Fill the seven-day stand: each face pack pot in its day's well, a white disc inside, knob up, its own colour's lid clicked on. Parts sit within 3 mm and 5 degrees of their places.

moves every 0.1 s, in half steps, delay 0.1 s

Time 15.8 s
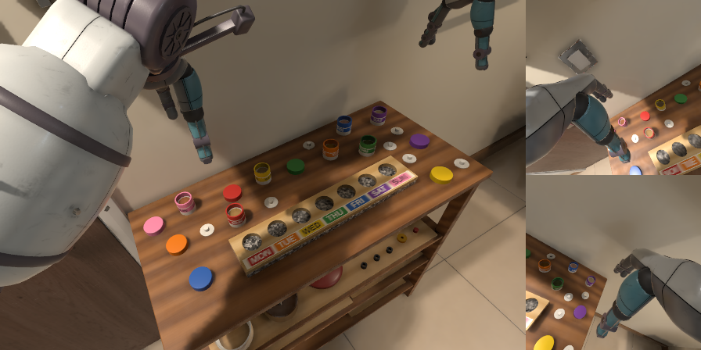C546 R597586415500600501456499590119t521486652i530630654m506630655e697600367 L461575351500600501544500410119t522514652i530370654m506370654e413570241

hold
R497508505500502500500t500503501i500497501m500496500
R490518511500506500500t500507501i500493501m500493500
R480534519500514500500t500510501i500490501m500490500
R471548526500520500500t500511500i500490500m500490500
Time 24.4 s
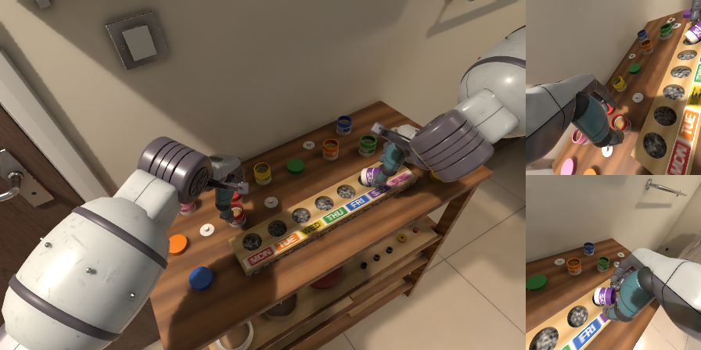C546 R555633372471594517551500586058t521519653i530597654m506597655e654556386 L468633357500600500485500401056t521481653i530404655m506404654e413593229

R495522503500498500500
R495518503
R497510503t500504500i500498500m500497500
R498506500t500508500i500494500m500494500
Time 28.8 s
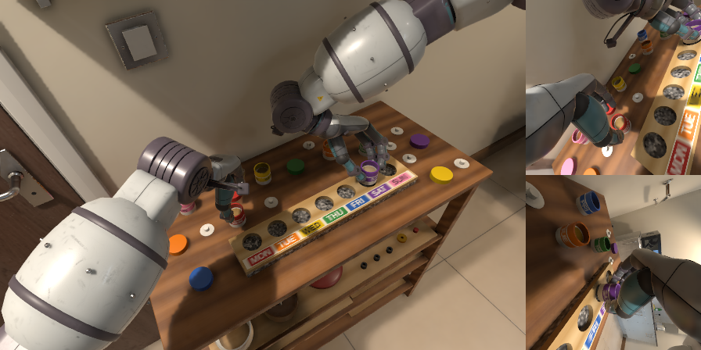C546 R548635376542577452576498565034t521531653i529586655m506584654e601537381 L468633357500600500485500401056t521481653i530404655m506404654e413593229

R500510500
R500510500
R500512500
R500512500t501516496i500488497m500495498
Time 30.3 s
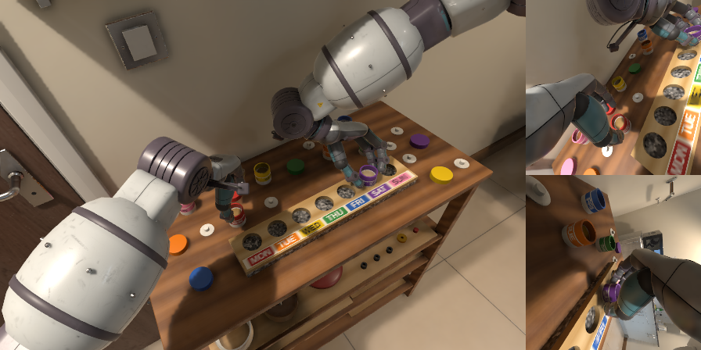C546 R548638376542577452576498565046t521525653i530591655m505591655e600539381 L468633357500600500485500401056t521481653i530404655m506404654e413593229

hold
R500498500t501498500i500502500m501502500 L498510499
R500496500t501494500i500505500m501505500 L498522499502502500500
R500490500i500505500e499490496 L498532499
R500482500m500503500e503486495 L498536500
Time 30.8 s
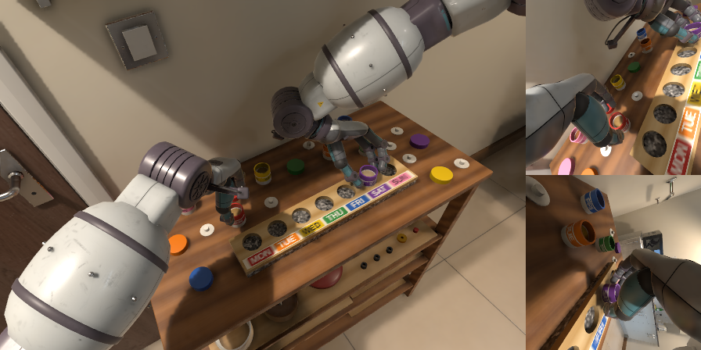C546 R548638376542577452576498565054t522521653i530595655m506595655e600538381 L468637357500600501484501401056t521481653i530404655m506404654e413595228

R501466504500498502500t500499500e511476493 L500534498
R502454510503496505500e520468491 L500526500t500498501i500502500m500502500
R508458525507490513500 L500512500t500495501i500506500m500505500
R515474535513482518500 Lt500491500i500509500m500508500
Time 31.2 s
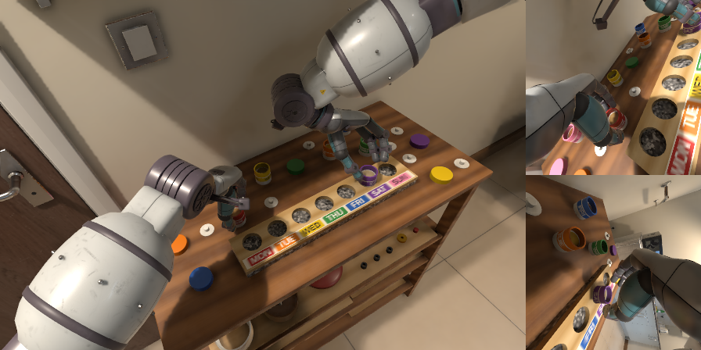C546 R548630378541580456574500567056t522520653i530596655m506596655e605532380 L468642357500600501484501401052t522479654i530406655m506406654e413597227

R516486541516478523500 L502502500t500490500i500510500m500510500
R516496539516478525500 Lt500489500i500506500m500510500
R515500535516480525500 Lt500501500m500505500
R514500534516480523500 Lt500497499i500505499m500501500
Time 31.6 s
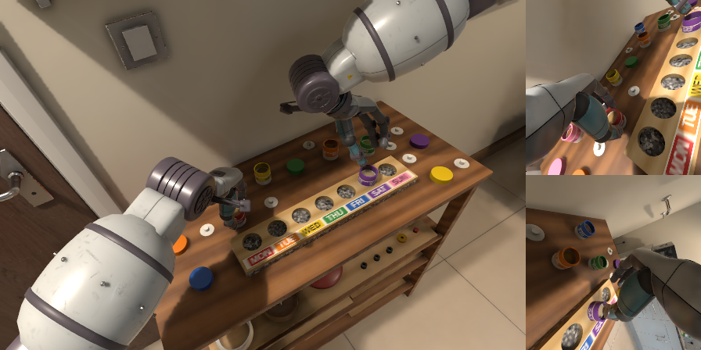C546 R551629387532590471563503578056t522520653i530596655m506596655e618528380 L468642356500600501484501401036t521471654i530414655m506416655e413597227

R514498534516478523500e575504504 Lt501487496i500511497m500503498
R514500534516478525500e587522510 L500498500t502480495i500513497m500504498
R517502535516478525500e589528509 L500490500m500504498
R517502537514478525500e590536507 L503480495t502481496i500513497m500505499
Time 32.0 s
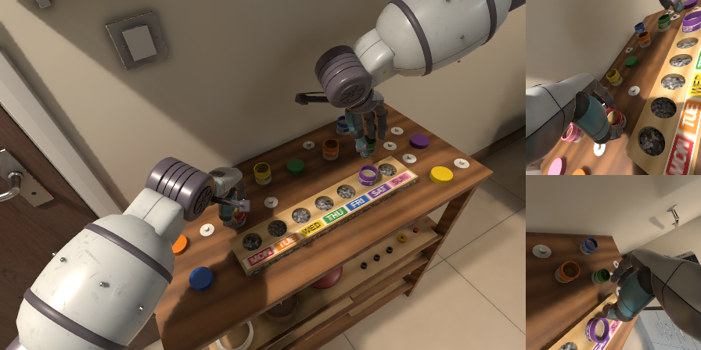C546 R553629395520597485549503587056t522520653i530596655m506596655e634531381 L468642356500600501484501401034t521470653i530415655m506417654e413596227

R515500537514478525500e598548507 L508464484i499514496m500506498
R518504539516480525500e594560506 L517456467t502480495i499515496
R517506537513484521500e585560504 L528454448
R514508534510486516500e568546500 L536462429t502479495
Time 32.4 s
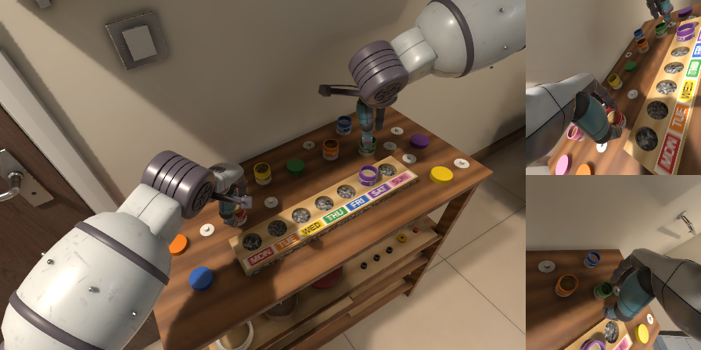C546 R555629403505600497535501593056t522520653i530596655m506596655e652541382 L471634350500600501484501401033t521470653i530415655m505417654e413593223

R510516524507492511500 L534476430t502478495i500516496
R506518515 L529488441t503475493i500518495m501507498
R502516508 L520504462i499518495
R499510504 L509512479
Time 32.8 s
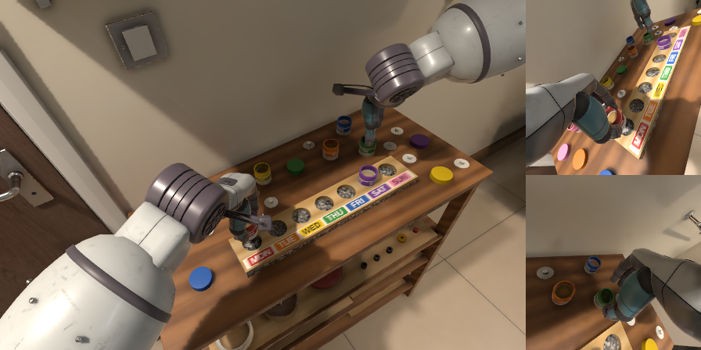C546 R557632407501600499532500595056t522520653i530596655m506596655e658546383 L478631338500600502484501401033t521469653i531415655m506417654e413590215

L504514493
R500502500 L501508498
L500504500
hold
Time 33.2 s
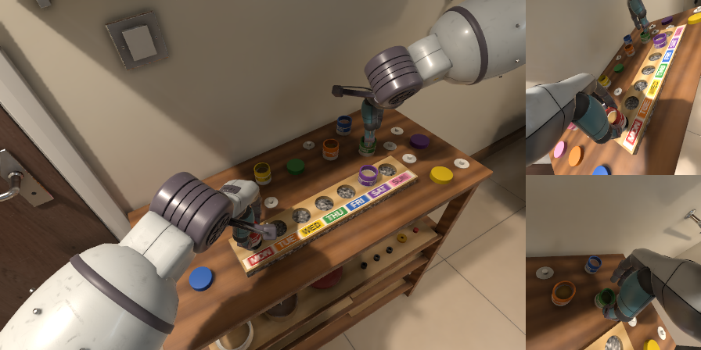C546 R557633407500600500532500595056t522520653i530596655m506596655e658546383 L478633337500600501484501401033t521469653i530415655m506417654e413591214

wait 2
L500500500
L500502500504500499500
L500504498506500499500
L500508498
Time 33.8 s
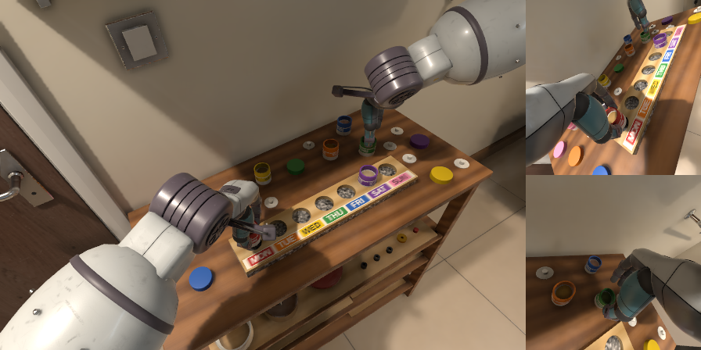C546 R557633407500600500532500595056t522520653i530596655m506596655e658546383 L478633337501600502484502401033t521469653i530415655m506417654e413591212

L500510498
L500512500
L500512500
L500512500
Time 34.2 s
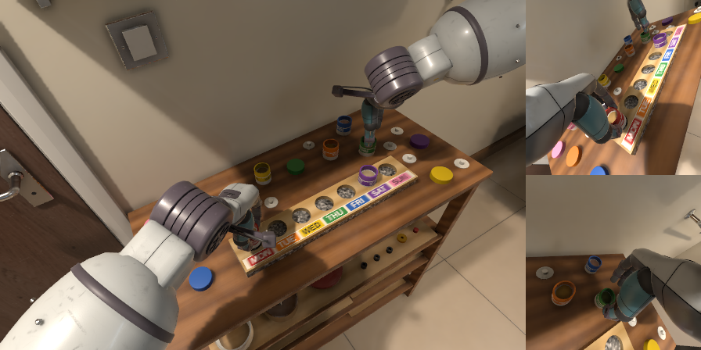C546 R557633407500600500532500595056t522520653i530596655m506596655e658546383 L478635337501600503484503401033t521469653i530415655m506417654e413591212

L500510500
L500510500
L500510500
L500512500
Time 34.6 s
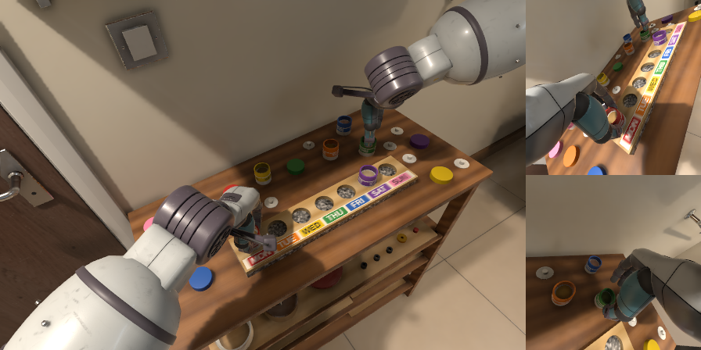C546 R557633407500600500532500595056t522520653i530596655m506596655e658546383 L478637337501600503484503401033t521469653i530415655m506417654e413592211

L500508500t501487498i500509498m500504499
Lt500501500i500501500m500501500
Li500499500m500499500
hold
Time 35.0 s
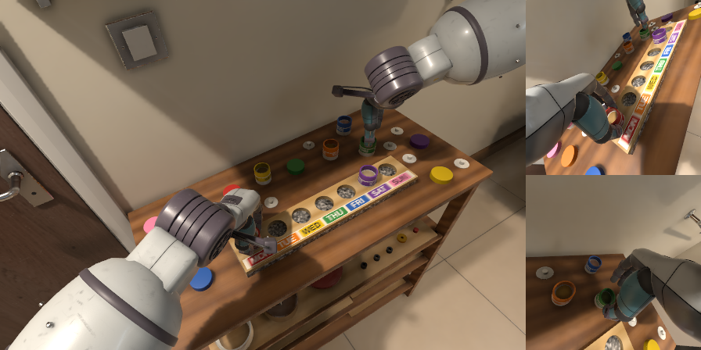C546 R557633407500600500532500595056t522520653i530596655m506596655e658546383 L478639337501600503484503401036t521472653i530414655m506416654e413592211

Lt500500499i500499500m500499500
Li500499500m500499500
Lt500504500i500496500m500495500
Li500495500m500494500
Li500497500m500496500
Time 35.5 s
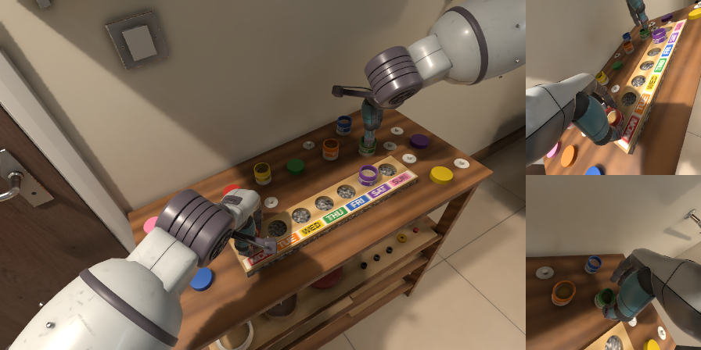C546 R557633407500600500532500595056t522520653i530596655m506596655e658546383 L478639337501600503484503401044t521475653i530410655m506411654e413593211

Lt500500501
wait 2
R498510500 L500498500t500503500i500497500m500496500
R496522499 L500496500t500506500i500495500m500494500
R498534499 L500490500
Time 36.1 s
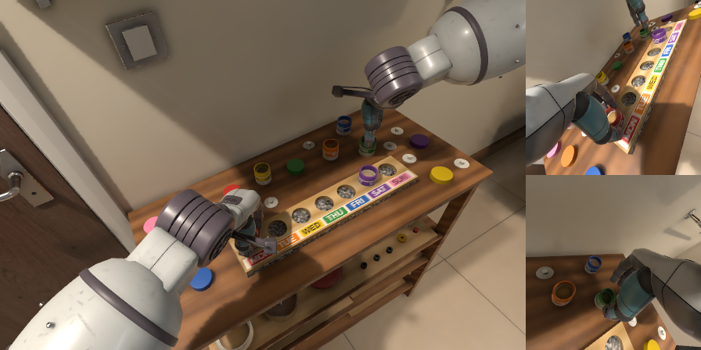C546 R556634407500600500532500595056t522520653i530596655m506596655e657547383 L478638337501600503484503401049t521476654i530407655m506408654e413592211

R498538499 L498482500
R500532500 L495464503
R500524500t500502500i500498500m500498500 L486454510500502500500
R502514500t500506500i500494500m500494500 L460460530498508500500e498486517
